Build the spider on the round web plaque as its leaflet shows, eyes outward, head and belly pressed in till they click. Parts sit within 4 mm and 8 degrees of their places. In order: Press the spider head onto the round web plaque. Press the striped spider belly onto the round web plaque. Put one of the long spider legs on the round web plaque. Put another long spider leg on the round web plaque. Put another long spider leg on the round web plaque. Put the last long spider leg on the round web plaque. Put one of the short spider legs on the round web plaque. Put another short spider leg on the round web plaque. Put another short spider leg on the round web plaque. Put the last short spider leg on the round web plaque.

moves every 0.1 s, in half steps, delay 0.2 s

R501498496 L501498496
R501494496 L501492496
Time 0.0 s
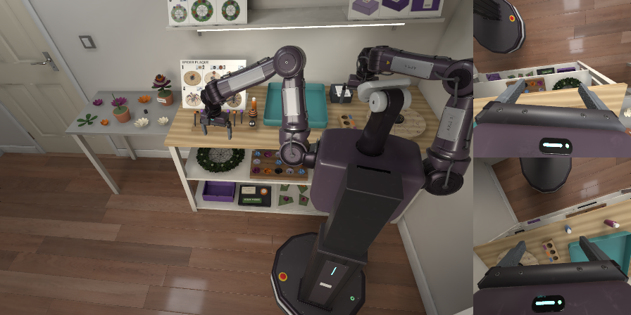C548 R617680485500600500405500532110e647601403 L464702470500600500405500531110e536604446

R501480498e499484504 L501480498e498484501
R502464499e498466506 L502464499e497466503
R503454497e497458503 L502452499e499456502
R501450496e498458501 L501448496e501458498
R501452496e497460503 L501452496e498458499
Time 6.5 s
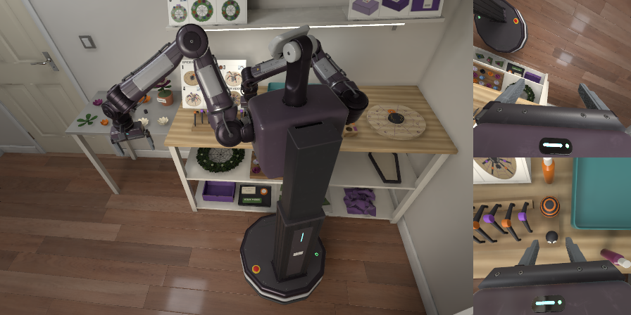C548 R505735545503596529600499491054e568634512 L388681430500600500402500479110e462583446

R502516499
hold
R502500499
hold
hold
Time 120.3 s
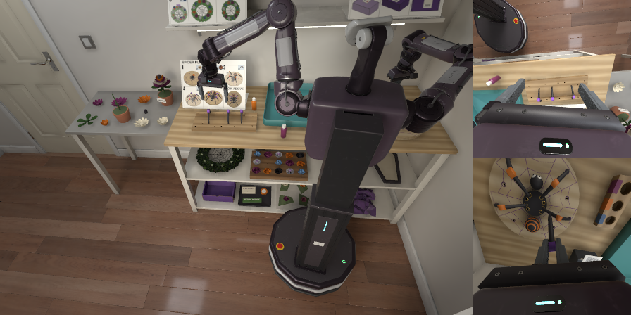C548 R694713554498599511402500480013e702629473 L461681511500600500404500527110e533584490

hold
R508502492500494500500
R521508485500484500500
R540516473501468502500
R555520463501450502500
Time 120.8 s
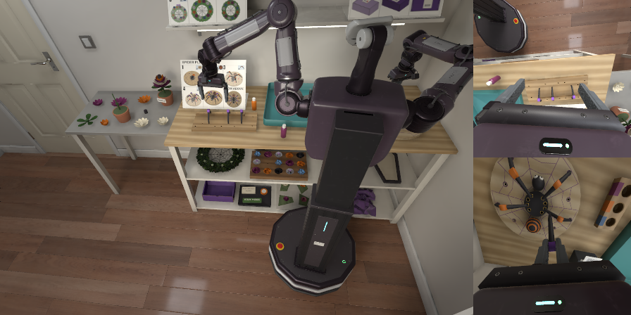C548 R696714552497599510403500475013e704630472 L461681511500600500404500528110e533584490

R567524456503436503500
R570526454503426503500
R572530453505422503500e520522478
R572536453507428504500e519530484
R565546457505448503500e515536490
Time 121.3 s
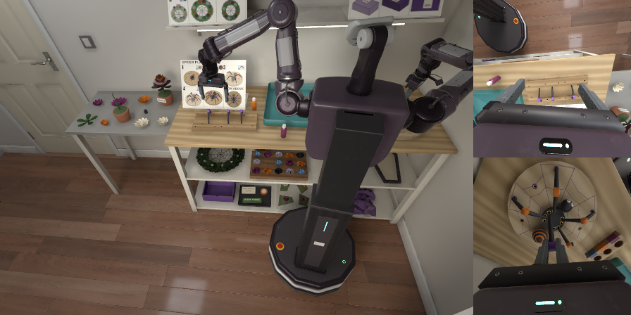C548 R714721541488599509436499423013e711633463 L461681511500600500404500527110e533584490

R550548466504472501500e512540495
R526542480502488499500e503526503
R506530491501496498500e498514508
R499512498e495508511
Re498506506
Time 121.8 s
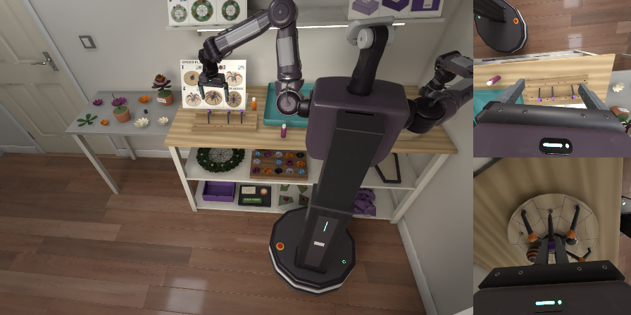C548 R725733534484598507459500409013e714640461 L461681511500600500404500528110e533584490

hold
R499500498
hold
hold
hold
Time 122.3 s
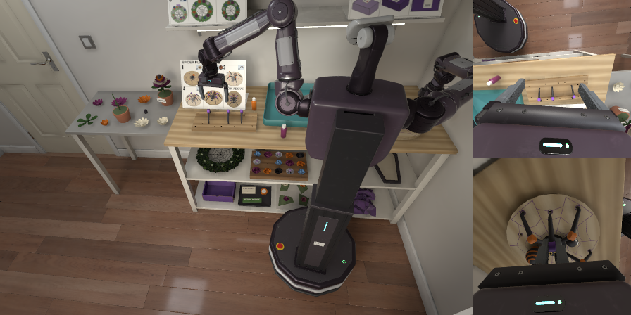C548 R725733535484599507458500409013e714641461 L461681511500600500404500528110e533583490

hold
hold
R499498498
R498498499
hold
hold
R499498498
hold
hold
R499498498
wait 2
R499506496499500502500
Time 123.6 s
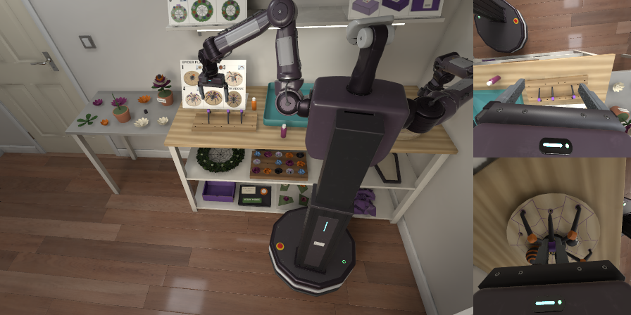C548 R725733535484599507458500409013e714641461 L461681511500600500404500528110e533583490

R501514496
R501518498
R499520498
R499518498500500500500
R499516498e498520508
R499516498
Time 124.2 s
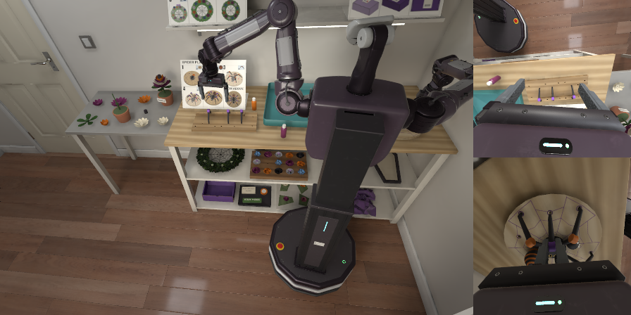C548 R725738535484598507458499409013e713643462 L461681511500600500404500528110e533583490

R499514498
R499508498
hold
hold
R499500498500500500512
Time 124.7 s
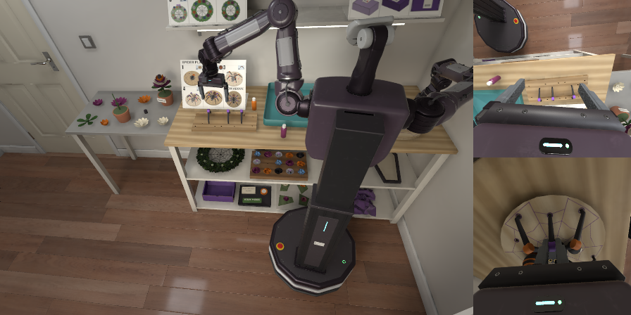C548 R725741535484598507458499409013e713646463 L461681511500600500404500528110e533584490

hold
hold
hold
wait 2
R501498498
hold
